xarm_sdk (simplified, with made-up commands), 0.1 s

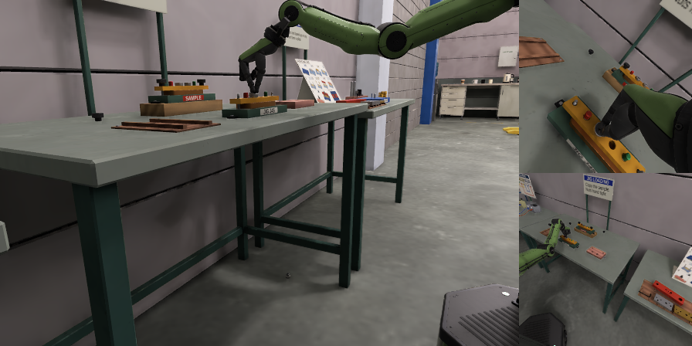R 726 -378 936, 2 0 -100, 88 -48 2, 0, tips 10 38 125, 18 45 124, 6 43 74, -10 40 65. Base. Camera 968 636 944, -24 -94 -24, -97 25 -2
arm.set_servo_cartesian([726.0, -378.0, 935.8, 179.0, -0.3, 61.1])
arm.set_gripper_position(0)
arm.move_thumb(9.8, 37.7, 124.8)
arm.move_index(17.6, 45.3, 123.6)
arm.move_middle(6.2, 43.4, 74.0)
arm.move_ring(-9.9, 40.1, 65.5)
base.move(0.0, 0.0, 0.0)

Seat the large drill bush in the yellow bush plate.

arm.set_servo_cartesian([726.1, -380.5, 913.7, 180.2, 0.1, 61.1])
arm.move_thumb(14.6, 43.0, 123.9)
arm.move_index(16.5, 50.9, 124.9)
arm.move_middle(6.3, 43.5, 73.6)
arm.move_ring(-9.9, 40.4, 64.9)
base.move(0.1, 0.0, 0.0)
